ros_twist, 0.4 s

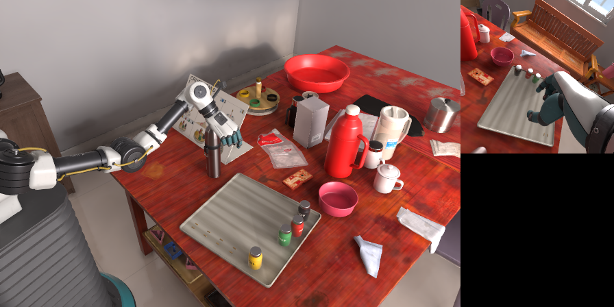R 631 -452 321, 22 -4 -97, -14 -99 1, 31, tips 15 15 124, 15 79 125, 6 44 74, -10 40 66, -22 39 60. Base. Camera -214 -1042 1124, 63 44 -64, 58 -82 0

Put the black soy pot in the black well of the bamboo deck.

twist: {linear: {x: 0.000, y: -0.001, z: -0.001}, angular: {x: 0.00, y: 0.00, z: 0.00}}
gripper: {position: 0.031}
thumb: {thumb_x: 0.000, thumb_y: 0.000, thumb_z: 0.000}
index: {index_x: 0.000, index_y: 0.000, index_z: 0.000}
middle: {middle_x: 0.000, middle_y: 0.000, middle_z: 0.000}
ring: {ring_x: 0.000, ring_y: 0.000, ring_z: 0.000}
little: {little_x: 0.000, little_y: 0.000, little_z: 0.000}
cmd_vel: {linear: {x: -0.042, y: -0.202}, angular: {z: 0.183}}
